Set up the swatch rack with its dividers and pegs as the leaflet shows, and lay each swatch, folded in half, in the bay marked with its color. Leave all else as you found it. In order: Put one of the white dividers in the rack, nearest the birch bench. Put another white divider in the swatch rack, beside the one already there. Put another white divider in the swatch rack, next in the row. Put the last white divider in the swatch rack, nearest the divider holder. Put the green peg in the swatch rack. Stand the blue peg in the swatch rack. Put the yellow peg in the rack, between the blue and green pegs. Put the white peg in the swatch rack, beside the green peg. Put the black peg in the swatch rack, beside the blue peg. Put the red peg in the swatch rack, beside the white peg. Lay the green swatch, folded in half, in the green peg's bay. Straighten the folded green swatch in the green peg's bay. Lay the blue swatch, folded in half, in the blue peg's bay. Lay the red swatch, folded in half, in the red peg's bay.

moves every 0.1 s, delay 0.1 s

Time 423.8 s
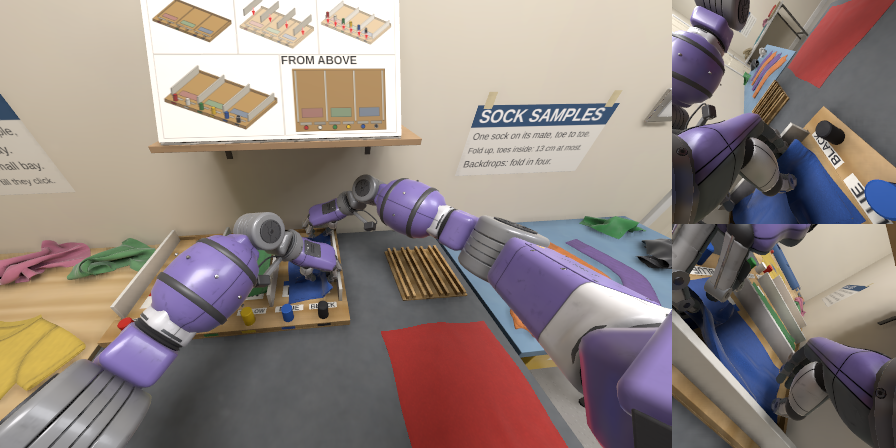C536 R487606386482590539402487485022t515528625i523565625m506566625r490540566e564560317 L490609345497595531400500490022t515472625i523435626m506435625r490460566e435571266 E472536

R500491499500499501500 L499490499
R500489499 L499489499499500499500
R499489498499499502500 L499488498
R499484496499498505500 L499482497499501500500
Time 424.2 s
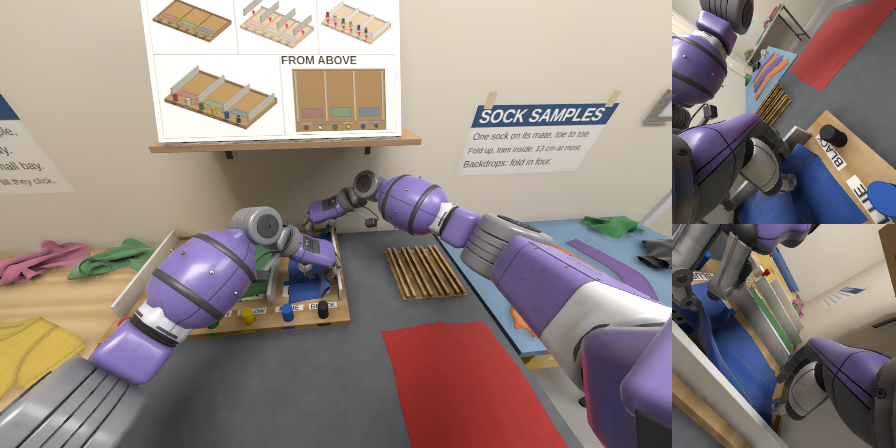C536 R487603386481590539402486484022t515528625i523565625m506566625r490540566e565560317 L489605345498595531400500490022t515472625i523435626m506435625r490460566e434570266 E472536

R500480493499497507500 L498477495498501500500
R501478492499496509500 L497475493497500500500
R499480493499496509500 L497477493
R499489496499497505500 L498486496
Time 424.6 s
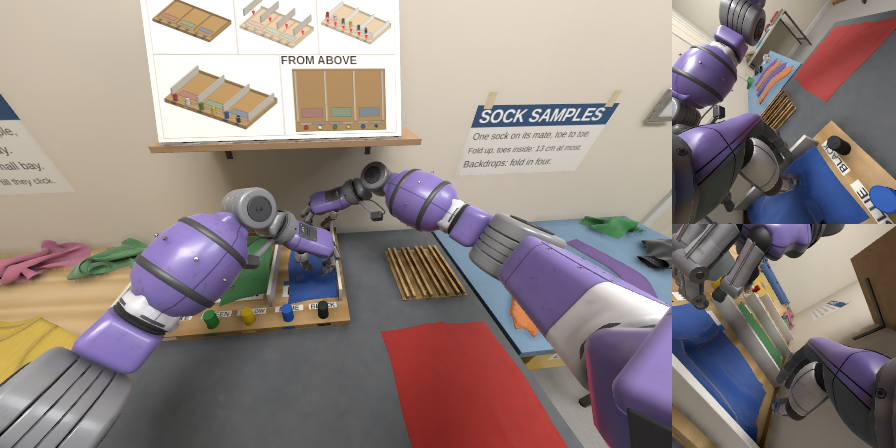C536 R486594383469588537405475480022t515528625i523565625m506566625r490540566e568559316 L488595342497596528400500491022t515472625i523435626m506435625r490460566e432566267 E472536

R500496498500499502500 L499495499499500500500
hold
hold
hold
